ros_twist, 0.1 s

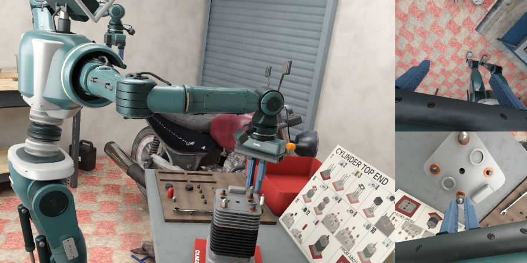R 298 -653 218, 0 0 -100, -41 91 0, 12. L 356 348 371, 0 0 -100, 0 -100 0, 110. Base. Camera -396 -1345 592, 57 78 -26, 82 -56 12

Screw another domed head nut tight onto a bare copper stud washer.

right_twist: {linear: {x: 0.003, y: 0.006, z: -0.025}, angular: {x: 0.00, y: 0.00, z: 0.00}}
right_gripper: {position: 0.000}
left_twist: {linear: {x: 0.000, y: 0.000, z: 0.000}, angular: {x: 0.00, y: 0.00, z: 0.00}}
left_gripper: {position: 0.110}
cmd_vel: {linear: {x: 0.000, y: 0.000}, angular: {z: 0.00}}
